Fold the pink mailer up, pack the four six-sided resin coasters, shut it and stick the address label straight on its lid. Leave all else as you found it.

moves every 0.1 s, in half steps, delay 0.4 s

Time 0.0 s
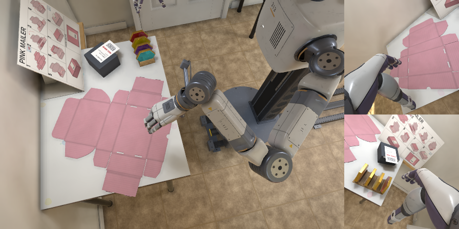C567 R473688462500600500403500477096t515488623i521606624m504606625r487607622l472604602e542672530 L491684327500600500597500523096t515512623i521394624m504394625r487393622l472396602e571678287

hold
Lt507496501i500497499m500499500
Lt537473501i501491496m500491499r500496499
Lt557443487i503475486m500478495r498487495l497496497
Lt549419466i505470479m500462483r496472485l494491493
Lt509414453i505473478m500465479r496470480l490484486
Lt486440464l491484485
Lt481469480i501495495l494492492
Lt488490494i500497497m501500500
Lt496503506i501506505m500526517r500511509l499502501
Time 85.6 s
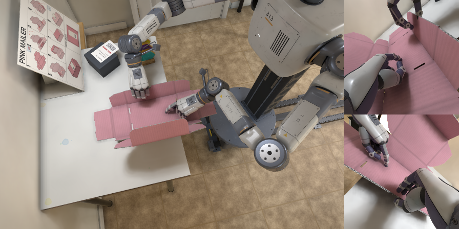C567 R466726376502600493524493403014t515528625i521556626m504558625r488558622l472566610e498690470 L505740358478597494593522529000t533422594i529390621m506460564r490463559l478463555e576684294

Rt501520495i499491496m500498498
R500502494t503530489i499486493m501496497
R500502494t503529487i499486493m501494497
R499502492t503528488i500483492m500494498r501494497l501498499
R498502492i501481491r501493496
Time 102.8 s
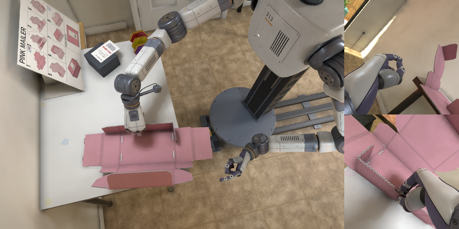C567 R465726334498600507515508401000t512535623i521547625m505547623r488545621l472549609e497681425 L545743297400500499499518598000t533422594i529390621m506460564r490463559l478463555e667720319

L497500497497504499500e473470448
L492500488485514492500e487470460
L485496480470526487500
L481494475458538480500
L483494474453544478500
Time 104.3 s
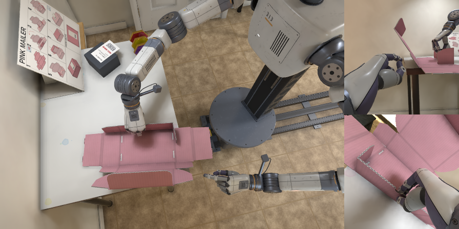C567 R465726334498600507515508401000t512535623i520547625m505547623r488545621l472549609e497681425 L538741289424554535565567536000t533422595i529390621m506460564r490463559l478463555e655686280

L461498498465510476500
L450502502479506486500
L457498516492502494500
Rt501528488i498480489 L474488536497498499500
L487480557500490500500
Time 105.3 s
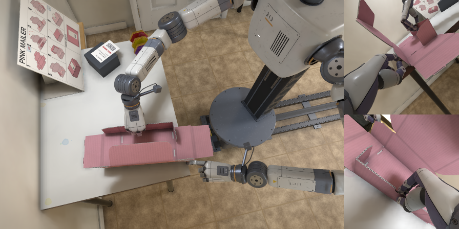C567 R465726334498600507515508401000t512534623i521547624m505547622r488545621l472549609e497681425 L525738293453588508587548491000t533422595i528391622m506460564r490463559l478463555e644677274

L409482525503442482500i504495498
L422498505503452484500i505492498
Rt508532486i499485492r500499500 L450502495505474488500
L498492501503508491500t502501501i506490497
L536478495501536491500i507487496
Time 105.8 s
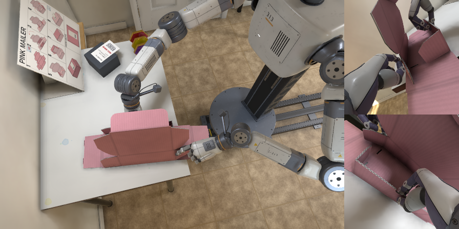C567 R464726334497600508515508401000t510533623i520546624m505546622r488545620l472549609e497681425 L513730308464593488586538533000t533422595i525398623m506460564r490463559l478463555e630699283

L567458478500550494500t501501501i507492496
L574448463502546499500i505494497
Rt507530487m500497498r501498499 L559464462503530503500i503495497
L540492468512508511500i501499499
L531520479525490525500
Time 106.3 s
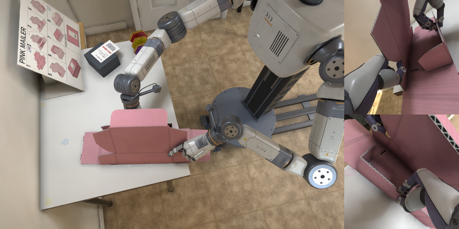C567 R464726334498600507515508401000t511534623i520547624m505546622r488544620l472549609e497681425 L512726307472595489589530536000t533422595i530387621m506460564r490463559l478463555e619702285

L533536485535478537500
Rt506529487m500496498r500497498 L536540488541472543500i499502501e583524536
L532538489542470545500i496507503e574536545
L527536493543472547500i496507503e567566569
L526536496545472546500
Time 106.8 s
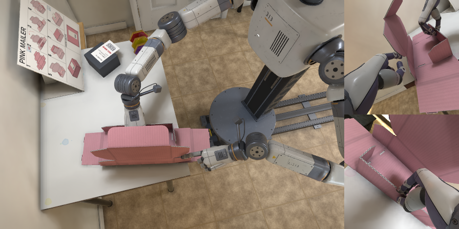C567 R465726334498600507516508402000t511535623i520548625m505547622r488545621l472549609e497681425 L524722300459591504588538529000t533422595i533382618m506460564r490463559l478463555e642687278

L527536493545470546500i499502501e555634657
L526538489544470545500t500500499e535636691
L527538491541472541500e509620703
Rt505528488i499482491r501496498 L523534494536474539500e478600711
L522534495535474537500
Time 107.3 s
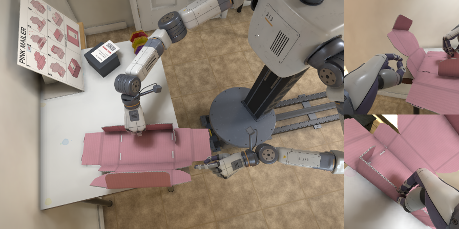C567 R465726334498600507516508402000t511535623i520548625m505547622r488544620l472549609e497681425 L530728299428566519561550561000t533422595i530389621m506460564r490463559l478463555e661702293

L520536496535476537500e418556708
L522540497538476538500e408530682
L523536499533478536500e423510630
L522534497526480529500e442500588
L514522498516488518500
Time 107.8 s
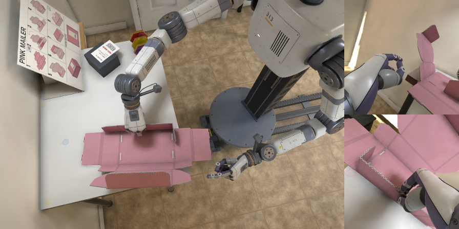C567 R465726334498600507516508402000t510534623i520548625m505547622r487544620l472549609e497681425 L537736296405526515524536590000t533422594i529390621m506460564r490463559l478463555e662729343

hold
L499502498
hold
hold
Rt504528488r502496498
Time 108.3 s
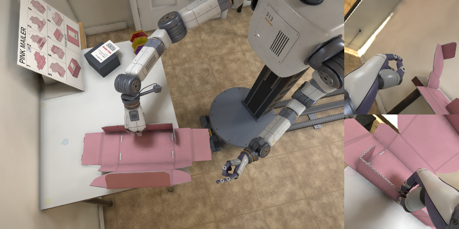C567 R465726334498600507516508402000t510534623i520548625m505547622r487544620l472549609e497681425 L542743296400500503503517598000t533422594i529390621m506460564r490463559l478463555e646733374

L497500499499500498500
L489492497488504489500e519502473
L480480496474510477500e538502441
L475472495461516464500
L473468496454518454500
L472464497452520450500
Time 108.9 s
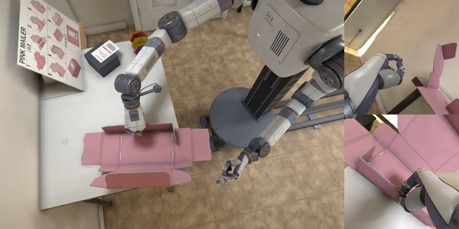C567 R465726334498600507516508402000t510534623i520548625m505547622r488544620l472549609e497681425 L542743295400501503503518598000t533422594i529390621m506460564r490463559l478463555e646733374

L472464499452522450500e570444294
L472468499455526452500e545420283
Rt503528488 L474472498457530451500e514398291
L472472499455536454500e487374298
L472474499454542456500e464352312
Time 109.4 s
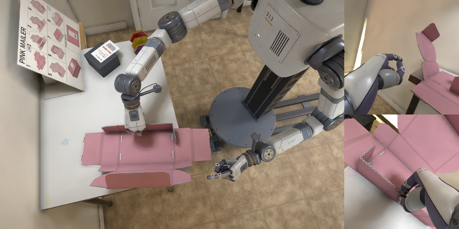C567 R465726334497600507515508402000t510534623i520548625m505547622r488544620l472549609e497681425 L535736295408538510529547583000t533422594i529390621m506460564r490463559l478463555e660730347

L477480493458542461500e453354349
L482484489460542469500e453374393
L482490491462544474500e456402428
L484498495464544480500e457426451
L482508497465540484500e459444463
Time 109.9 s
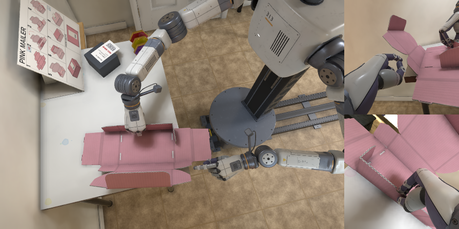C567 R465726334497600507515508402000t510534623i520548625m505547622r488544620l472549609e497681425 L530730296434575511570555545000t533422594i529390621m506460564r490463559l478463555e661703295

L484530497475528489500e464478480
Rt503527489m500495498 L485546501487512494500e474514498
L485534524497498497500
L479508547499486498500
L462482563500468494500
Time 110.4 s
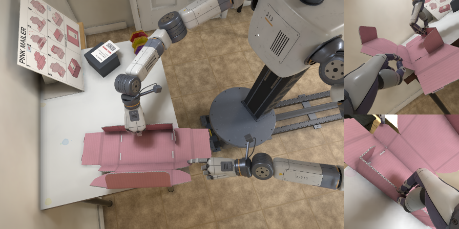C567 R465726334497600507515508402000t510534623i520548625m505547622r488544620l472549609e497681425 L526730294453588504588547499000t533422594i529390621m506460564r490463559l478463555e649680276

L441470565502452487500
L423470548503442484500
L413480528505442484500e352584557
L422492505504448486500e365554550
L442498489503462491500
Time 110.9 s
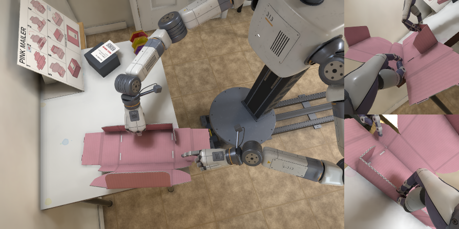C567 R465726334497600507515508402000t510534623i520547625m505546622r488544620l472549609e497681425 L520733304457590496590543509000t533422594i529390621m506460564r490463559l478463555e643692280

L492490490502494493500
L540472493503528495500
L573456478501546496500
L580448461502548499500
Rt502528489m500495497 L562458459503534503500
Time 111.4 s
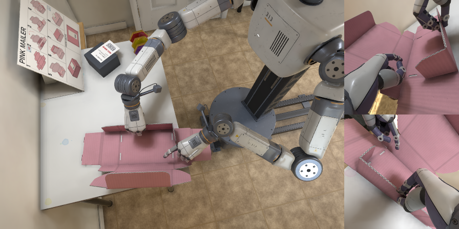C567 R465726334498600507515508401000t510534623i520547625m505546622r488544620l472549609e497681425 L504730308473595485583531547000t533422594i529390621m506460564r490463559l478463555e613710293

L541482466509516510500
L534510476521496520500
R499512503 L534532483534480533500
L534540487541472541500
L530538490542470545500
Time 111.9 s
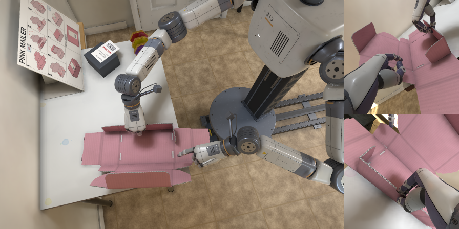C567 R465726334497600507515508402000t510534623i520547625m505546622r488544620l472549609e497681425 L519720302470595494593530520000t533422594i529390621m506460564r490463559l478463555e633694280

L529538493545468546500
L529538491545468546500
L530540490547468548500
L529540491545468548500
L527542493545468548500
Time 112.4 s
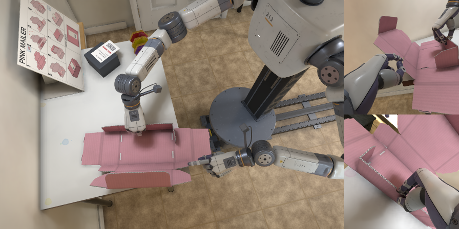C567 R465726334498600507515508401000t510534623i520547624m505546622r489544620l472549609e497681425 L527726298440579515574547548000t533422594i529390621m506460564r490463559l478463555e654699287

L527542493545470548500
L528544495548470550500
L530546495547472548500
L528542495538476540500
L523536494529482531500
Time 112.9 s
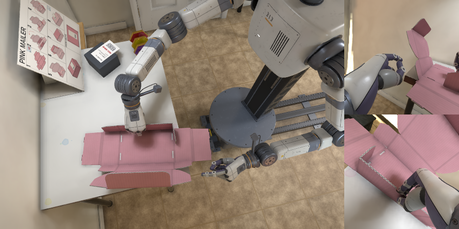C567 R465726334498600507515508401000t510534623i520547624m505546622r489544620l472549609e497681425 L534734296410539519536543583000t533422594i529390621m506460564r490463559l478463555e664725329

L513524496518488517500
hold
hold
hold
hold
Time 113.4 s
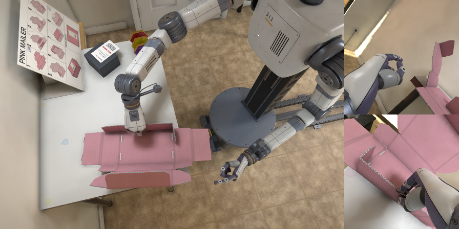C567 R465726334498600507515508401000t510534623i520547624m505546622r489544620l472549609e497681425 L541742294400501506506519598000t533422594i529390621m506460564r490463559l478463555e655733360

L492498490485510494500
L488498483471522488500
Rt501527488 L488496475458532482500
L488496475451538478500
L488492475444540476500e527454350
L488494477444540476500e517444360
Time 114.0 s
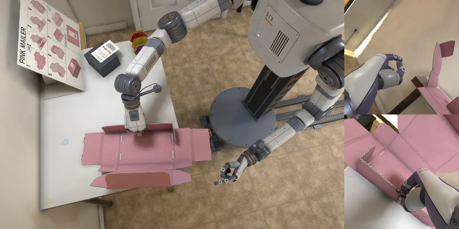C567 R465726334498600507515508401000t510534623i520547625m505546622r489544620l472549609e497681425 L540742293400503509509524597000t533422594i529390621m506460564r490463559l478463555e655733359

L487494479446540476500e509436365
L486492482443540474500e500426370
L486492483443538472500
L484492484443538472500
L485494486444536470500
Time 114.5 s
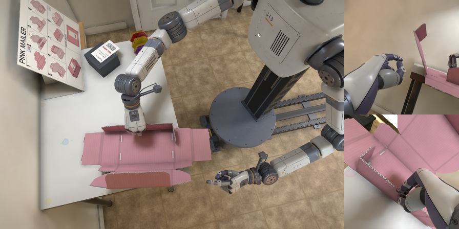C567 R465726334498600507515508401000t509534623i520547624m505546622r489544620l472549609e497681425 L537742289411531533545558568000t533422594i529390621m506460564r490463559l478463555e662724324

L481492487444536470500
L478494490446534471500
L474496492453530473500
L469500495469520481500
L461504498482510491500
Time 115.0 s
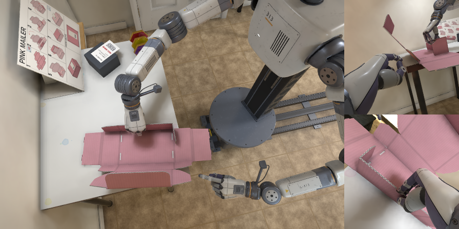C567 R465726334498600507515508401000t509534623i520547624m505546622r489544620l472549609e497681425 L535741285435568534575564515000t533422594i529390621m506460564r490463559l478463555e659703293

L456508502
L458504505
L476500516503500501500
L495496531504500501500
L505494541504498501500
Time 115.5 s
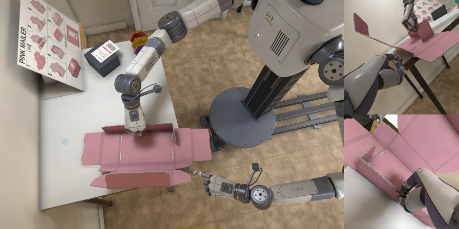C567 R465726334498600507515508401000t509534623i520547624m505546622r489544620l472549609e497681425 L529741283452585521584551482000t533422594i529390621m506460564r490463559l478463555e647688279

Rt501527489m500494496r501496497 L503492543502494499500
L498492545501490497500
L494490546499488496500
L492492539499488496500
Ri499483492r500497498 L492492532499490496500i500499500
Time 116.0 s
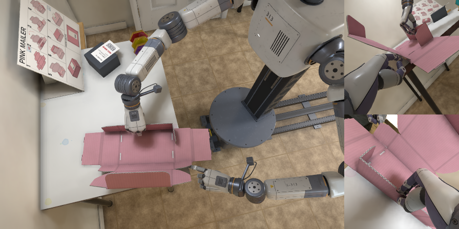C567 R465726334498600507515508401000t509534623i520547624m505546622r489544620l472549609e497681425 L524741290452585522584552483000t533422594i529390621m506460564r490463559l478463555e644688279

L492494526497490497500
L496498514497492497500
hold
Li501498499
L500504500
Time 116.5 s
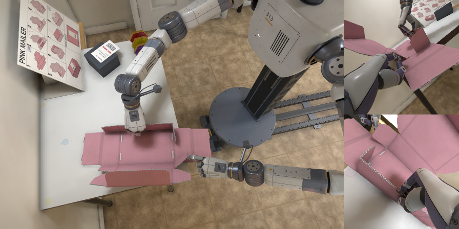C567 R465726334498600507515508402000t509534623i520547624m504546622r488544619l472549609e497681425 L523738300452586517586550492000t533422594i528391622m506460564r490463559l478463555e641677274

hold
Li502499499
hold
Rm501494496
Li501499500e505508503
Rm502493495 Li501500500e510516505
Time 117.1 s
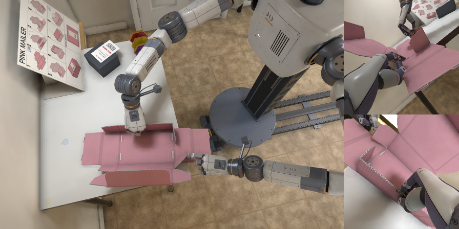C567 R465726334498600507515508401000t509533623i520547624m504546621r488544619l472549609e497681425 L523738301452587514587549494000t533422594i528390621m506460564r490463559l478463555e637671271

Le511522507
Li500499500e510516505
Li500499500e508516506
Li500499500e508514506
Le508514506
Le504514505
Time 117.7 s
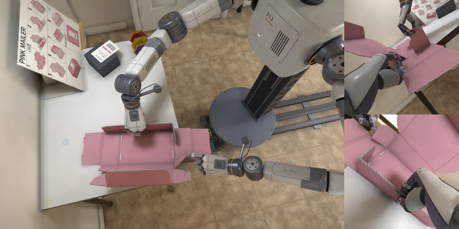C567 R465726334498600507515508401000t509533623i520546624m504545621r488544619l472549609e497681425 L523738301453587514587549493000t533422594i529391621m506460564r490463559l478463555e638674272

L497502499e506514504
Li500498499e506512504
Le506514506
hold
Rt500527489r501498499 Le504516507
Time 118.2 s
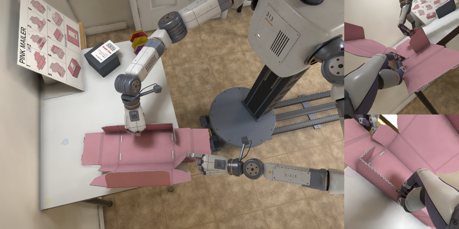C567 R465726334498600507515508401000t509533623i520546624m504545621r488544619l472549609e497681425 L523738301453587514587549493000t533422594i529391622m506460564r490463559l478463555e640677274

Li500498500e509520510
Le510524511
Le509522510
Le510524511
Li500500499e511530515
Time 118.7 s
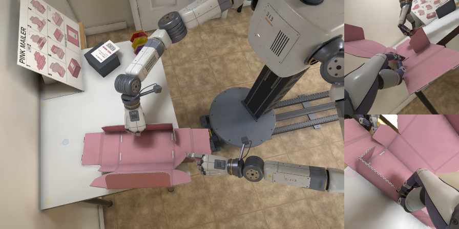C567 R465726334498600507515508401000t509533623i520546624m504545621r488544619l472549609e497681425 L523738301453587514587549493000t533422594i529390621m506460564r490463559l478463555e642680275

L493496511497494497500
L489490518492482494500i500499499
L487486519489472493500
L489484516487468494500
L471478520491462490500
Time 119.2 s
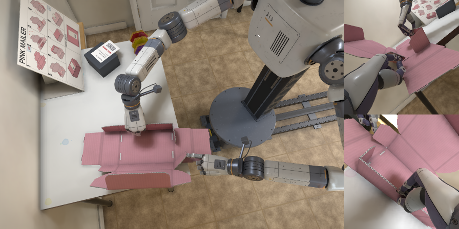C567 R465726334498600507515508401000t509533623i520546624m504545621r489544619l472549609e497681425 L523738301453587514587548493000t533422594i529390622m506460564r490463559l478463555e645687278

L446470528495454485500i501498499
L426468524501448483500
L418474514501446485500
L424488499503452489500
L439502486504460492500i500498500
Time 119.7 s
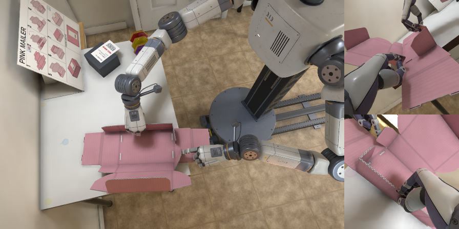C567 R465726334498600507515508401000t509533623i520546624m504545621r489544619l472549609e497681425 L520735305457590497590543510000t533422594i528391621m506460564r490463559l478463555e643710293

L477500487501486497500
L524486503495518504500
L561468499496542506500
L575454480499550504500i500499500e610434405
Rr500499499 L569458465503542503500i500501500e602424412
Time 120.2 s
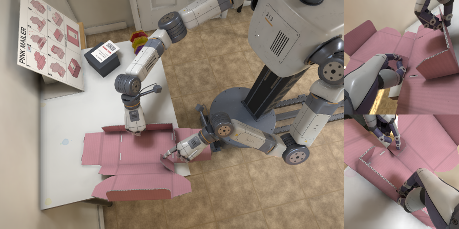C567 R465726334498600507515508401000t509533623i520546624m504545621r489544619l472549609e497681425 L503730307473595484581531550000t533422594i529389621m506460564r490463559l478463555e613724310

L550476467506524504500
L538500475518504515500
L536522480530488528500
L537534484540478539500
L535538484546472544500
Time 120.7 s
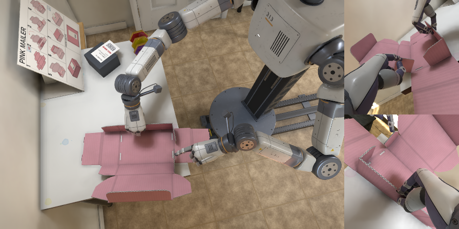C567 R465726334498600507515508401000t509533623i520546624m504545621r489544619l472549609e497681425 L516722304466594492591535523000t533422594i529388621m506460564r490463559l478463555e631714295

L533538485546470546500
L530538488546470546500
L529536491546472546500
L528536489546470546500i500501500
L528536489546470546500
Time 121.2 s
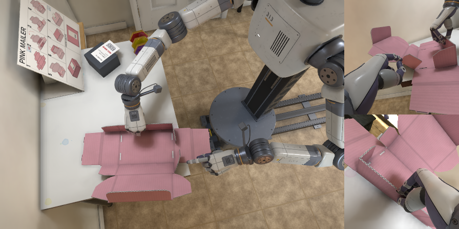C567 R465726334498600507515508401000t509533623i520546624m504545621r489544619l472549609e497681425 L526727299439578513573549547000t533422594i529390621m506460564r490463559l478463555e652716304

L529538491547470548500
L529538493546472546500
L529540493546472546500
L529538493540476539500
Ri499483491r500499500 L527538493531480532500
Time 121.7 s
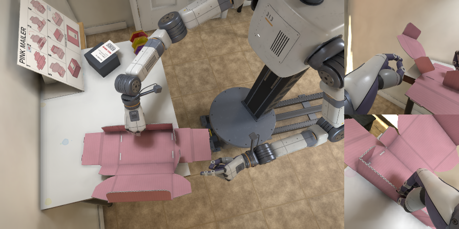C567 R465726334498600507515508401000t509533623i520546624m504545621r489544619l472549609e497681425 L533734297410540519537544582000t533422594i529391621m506460564r490463559l478463555e661728334

L519526494519488519500
hold
L499502498503500501500
hold
L497502499500500500500
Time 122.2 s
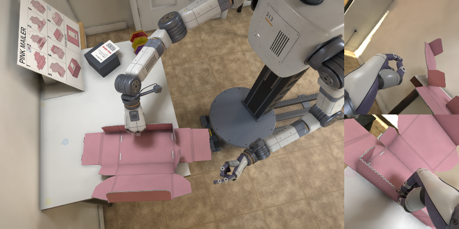C567 R465726334498600507515508401000t509533623i520547624m504545621r488544619l472549609e497681425 L540742294400502506506519598000t533422594i529391621m506460564r490463559l478463555e660731352

L497502499
hold
Lt500500501
Lt499508510i498500501m500501505r500500501
Lt496531526i496501502m499498527r500504514l501503505
Lt491559531i494504503m499470554r499490546l501501528
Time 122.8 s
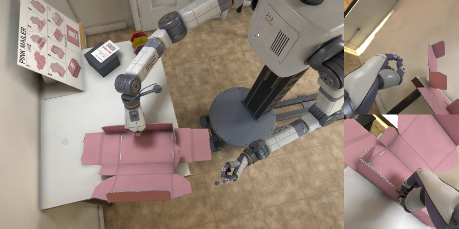C567 R465726334498600507515508401000t509533623i520547624m504545621r488544620l472549609e497681425 L541743294400500505505517598000t533422594i529391621m506460564r490463559l478463555e659731352

Lt487572519i494504502m499447552r497454560l497476550
Lt486556504m499439530r498429543l491438542
Lt490535496l494438519
Lm499481500l498458496
Lr500491499l501486495
Ll500493496
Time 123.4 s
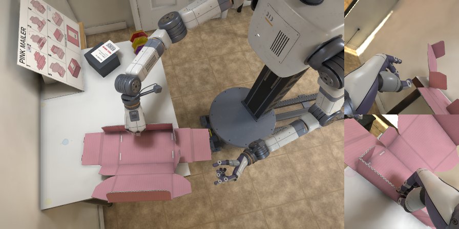C567 R465726334498600507515508401000t509533623i520547624m504545621r488544620l472549609e497681425 L541743294400500505505517598029t527464625i524392623m505447609r490463593l480467574e659731352

Lm500499500
L491500499
L470498499501502502500
L451496497501502504500
L442496498499502504500
